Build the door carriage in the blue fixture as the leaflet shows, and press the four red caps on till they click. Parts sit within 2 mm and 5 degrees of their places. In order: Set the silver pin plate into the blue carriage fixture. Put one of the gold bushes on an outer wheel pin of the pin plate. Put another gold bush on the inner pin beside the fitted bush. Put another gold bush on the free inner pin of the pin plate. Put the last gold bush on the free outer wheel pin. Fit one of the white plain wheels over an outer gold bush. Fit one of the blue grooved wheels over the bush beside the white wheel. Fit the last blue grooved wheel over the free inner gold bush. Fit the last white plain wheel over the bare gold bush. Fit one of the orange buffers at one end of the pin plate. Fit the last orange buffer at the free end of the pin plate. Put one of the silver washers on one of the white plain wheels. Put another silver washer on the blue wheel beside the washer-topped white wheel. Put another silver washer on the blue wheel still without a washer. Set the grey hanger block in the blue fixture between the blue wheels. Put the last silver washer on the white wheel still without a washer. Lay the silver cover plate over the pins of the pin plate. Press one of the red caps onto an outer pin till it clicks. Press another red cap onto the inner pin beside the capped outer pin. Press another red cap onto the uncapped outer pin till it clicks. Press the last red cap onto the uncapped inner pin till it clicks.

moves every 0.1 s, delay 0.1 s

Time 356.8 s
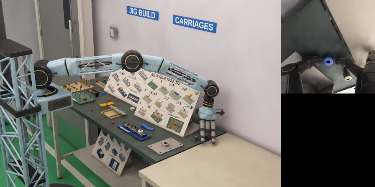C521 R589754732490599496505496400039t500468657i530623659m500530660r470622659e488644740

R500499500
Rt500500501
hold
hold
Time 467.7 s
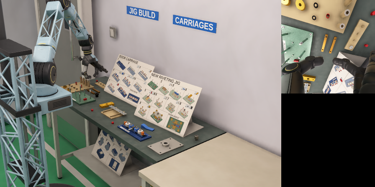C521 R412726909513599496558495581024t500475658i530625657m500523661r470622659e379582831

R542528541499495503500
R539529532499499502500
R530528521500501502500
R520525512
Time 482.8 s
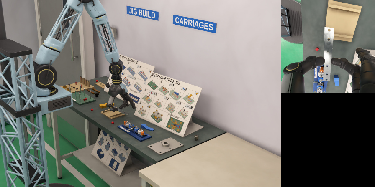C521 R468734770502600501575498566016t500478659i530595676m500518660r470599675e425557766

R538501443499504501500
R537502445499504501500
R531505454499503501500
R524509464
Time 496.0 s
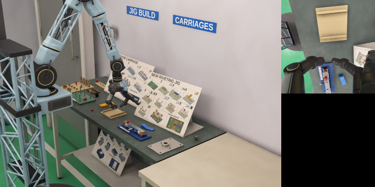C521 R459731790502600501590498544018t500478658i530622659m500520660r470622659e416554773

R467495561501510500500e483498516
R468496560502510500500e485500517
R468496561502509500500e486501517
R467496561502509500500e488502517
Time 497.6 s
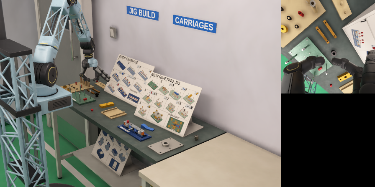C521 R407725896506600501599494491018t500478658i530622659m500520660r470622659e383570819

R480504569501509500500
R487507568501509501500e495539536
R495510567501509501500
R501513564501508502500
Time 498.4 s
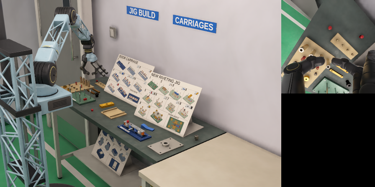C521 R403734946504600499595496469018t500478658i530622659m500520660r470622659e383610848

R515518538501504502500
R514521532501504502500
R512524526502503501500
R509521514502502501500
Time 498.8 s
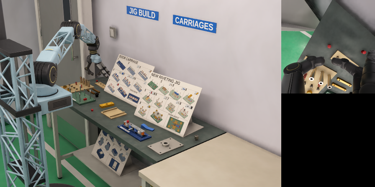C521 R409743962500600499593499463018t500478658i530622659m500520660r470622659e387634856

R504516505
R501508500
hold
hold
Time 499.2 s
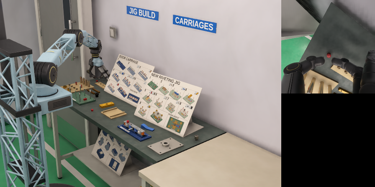C521 R410748963500600500593500462018t500478658i530622659m500520660r470622659e388639857

hold
hold
R502506501
R502512501
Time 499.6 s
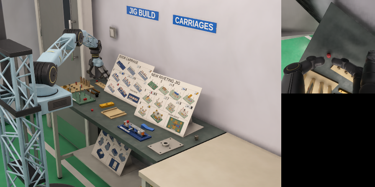C521 R410748963500600500593500462018t500478658i530622659m500520660r470622659e388639857

R502513500
R501508500
hold
hold
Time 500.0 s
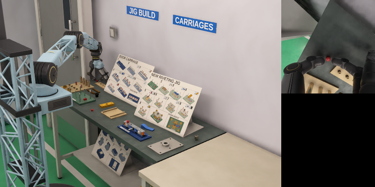C521 R411753963500600500593500462018t500478658i530622659m500520660r470622659e388642857

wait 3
Rt500502500i500503497m500498500r500502498
Rt500505500m500495500
hold
Rt500504500m500495500r500503497
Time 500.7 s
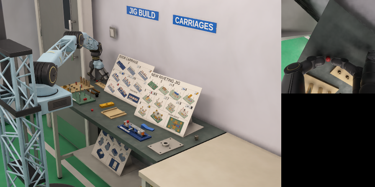C521 R411752963500600500593500462011t500482658i530621660m500516660r470621660e388642857

Rt500504500m500495500
Rt500504500m500495500
Rt500500499i500503497m500498499
Rt500503497i500501499m500493496r500501499
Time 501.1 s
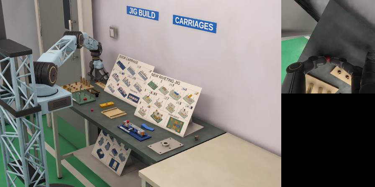C521 R411752963500600500593500462007t500484659i530621660m500514661r470621661e388642857

Rt500505495i500497503m500489493r500497502
Rt500506495i500494505m500489493r500493505
Rt500508496i500492506m500488494r500493505
Ri500492506m500488494r500496503
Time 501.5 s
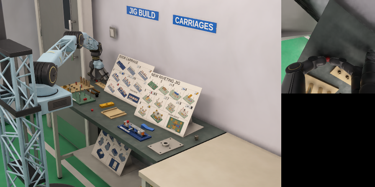C521 R411752963500600500593500462007t500483658i530616664m500513660r470612668e388642857

Ri500494504r500498501
Ri500495503
hold
R499500500t500508495i500495503
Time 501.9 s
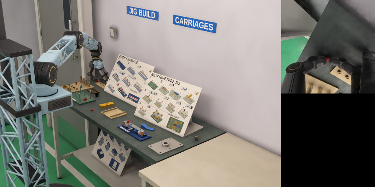C521 R411752963500600500593500462007t500483659i530609670m500513660r470608670e388642857

R499493500i500494504r500501499
R499484499
R497475493500499500500
R494472485500498499500i500500499
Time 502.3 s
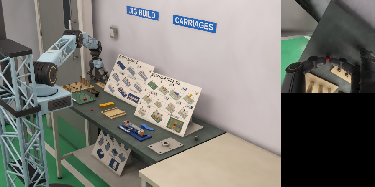C521 R410748963500600500593500462007t500483659i530603673m500513660r470603673e387636856

R490474475500497499500
R488477467500496499500i500500499r500505497
R487479462500495498500i500495502
R487480458500495498500i500493503
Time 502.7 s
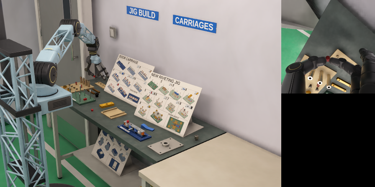C521 R405737950503600501595498468007t500483659i530601673m500513660r470604673e383612849

R487481453499494498500i500493503
R489482447499493498500e493447471
R493484441499493498500e496448467
R499486436499492498500e499451464
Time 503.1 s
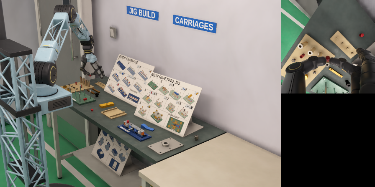C521 R401729928506600502597495477007t500483659i530595676m500513660r470606672e380589837

R506489434499491499500
R512492433499491499500
R519494433499492500500
R524497434499492500500
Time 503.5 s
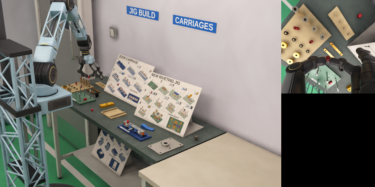C521 R404726904507600503599493488007t500483659i530595676m500513660r470606671e382571821

R528499436498492500500
R529500437498491501500
R530500438499491501500
R532501437499492501500
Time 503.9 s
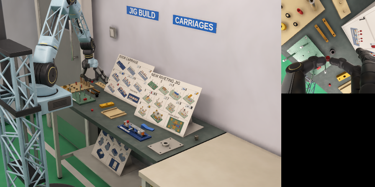C521 R415725877506600503600494501007t500483659i530595676m500513660r470606671e390562807

R532502438499492501500e526486468
R532502439498492501500e527488467
R532502440498492500500
R531502442499492500500
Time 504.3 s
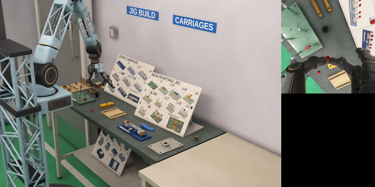C521 R428726850505600503599495513007t500483659i530595676m500513660r470606671e401556793

R530502444499492501500
R530502445499492501500e518494474
R530503444499492501500e512495479
R531503441498492501500e510496481
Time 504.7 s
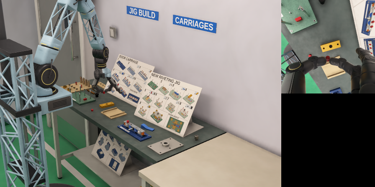C521 R441727827503600503597496525007t500483659i530595676m500513660r470606671e409553781

R533503440499492500500e510498482
R534503439499492500500e511499483
R533504439499491500500e513501484
R533504439498491501500e515502485
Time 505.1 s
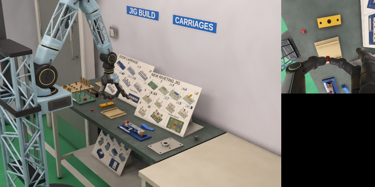C521 R456728798502600503592497538007t500483659i530595676m500513660r470606671e414553772

R534504439498491501500e517504487
R533504440499491500500e518505488
R531505443499492500500e518507491
R530506445498492500500e520508488
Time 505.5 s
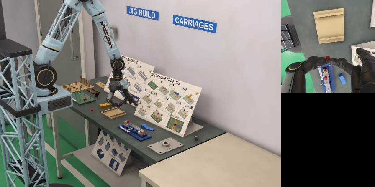C521 R469730773500600502587499549007t500483659i530595676m500513660r470606671e422555766

R529507446498492500500e523509481
R529507446499492500500e525509474
R526508451499493500500
R522510461499495499500
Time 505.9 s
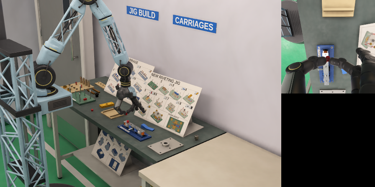C521 R480733753500600501582500558007t500483659i530595676m500513660r470606671e432559755

R513511476499497499500
R506511489499498499500
R501509498499499500500
hold
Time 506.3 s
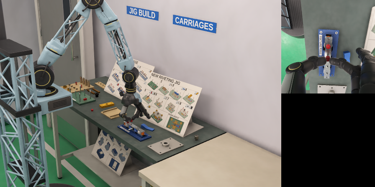C521 R485737744500600500579500561007t500483659i530595676m500513660r470606671e438562751

R500501500
hold
hold
hold
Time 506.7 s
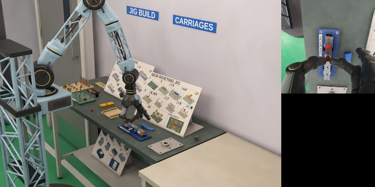C521 R485738744500600500579500561007t500483659i530595676m500513660r470606671e439562752

R500502501
R500504501
R500505500
R500505500
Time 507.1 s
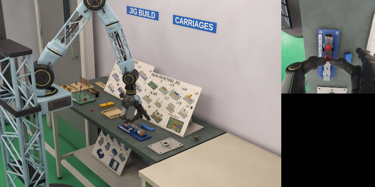C521 R485740744500600500579500561007t500483659i530595676m500513660r470606671e440563752

R500505500
hold
R500501500
hold
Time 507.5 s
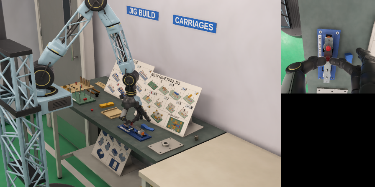C521 R485741744500600500579500561007t500483658i530595676m500513660r470606671e441564752

hold
hold
hold
R500502500t500512492i500502499m500482489r500503498
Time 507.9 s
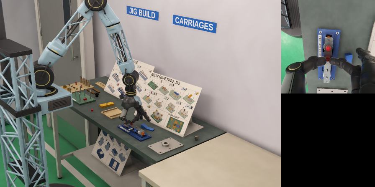C521 R485741744500600500579500561007t500483658i530595676m500513660r470606671e441564752

R500503500t500517489m500475483
R500505500i500501500m500474483
R500507500r500501499
R500508500t500517489i500499501
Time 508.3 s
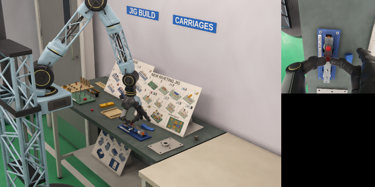C521 R485741744500600500579500561007t500483658i530596676m500514660r470607671e441564751

R500510500m500473482
hold
hold
R500504500t500513493i500499500m500479488r500503498
R500500500t500505498i500499500m500492497r500501499
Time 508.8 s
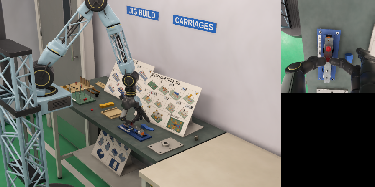C521 R485741744500600500579500561007t500483657i530595676m500514660r470604673e441565751

R500499500t500499500i500501500m500499500r500501500
Ri500501500m500501500
hold
Rt500498500m500502500
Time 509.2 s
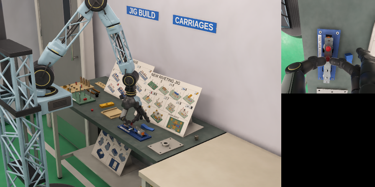C521 R485741744500600500579500561009t500482658i530596676m500514660r470604673e441564752

Rt500496500i500505497m500505500r500503498
Ri500516491m500505500r500512492
Ri500517490r500513491
Ri500516490r500511492
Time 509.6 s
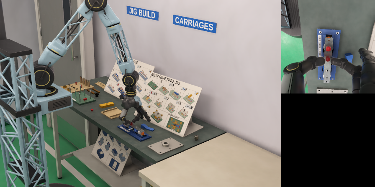C521 R485741744500600500579500561017t500479658i530611668m500519660r470615665e441564751

R500499500i500514489r500507494
R500493500i500511491r500506495
R499486501r500505496
R496483506500498500500i500504497
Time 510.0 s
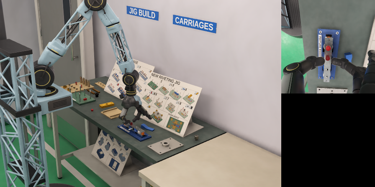C521 R485738745500600500579500561018t500478658i530623658m500519660r470620661e438562752

R491485515500496500500r500504496
R483488532499492499500
R475491546499489499500r500504496
R470492555499487499500r500503497
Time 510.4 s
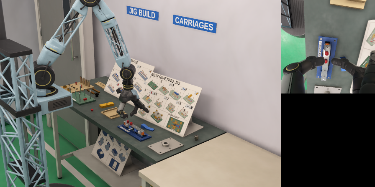C521 R476732760501600499570500571018t500478658i530625657m500519660r470620661e430558758

R469494557499486499500e475491526
R469495560499485499500e478492520
R469495562499485499500r500503497e482494515
R471496560500486499500e485496514
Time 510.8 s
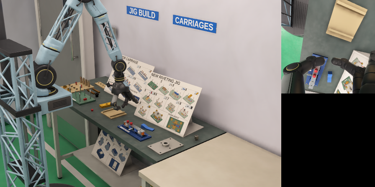C521 R465730782503600498556500583018t500478658i530625657m500519660r470619662e420554768

R473497559500486499500r500503497e485499519
R475498559500486499500r500503497e484501525
R475498561500487499500r500503497e482502529
R474498562500487500500e482504530
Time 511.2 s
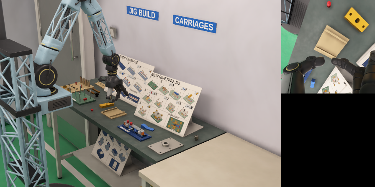C521 R453729810506600498536500593018t500478658i530625657m500519660r470616664e412554779

R475499563500486500500
R475499564500486499500
R475499564500486499500r500506495
R474499565500486499500
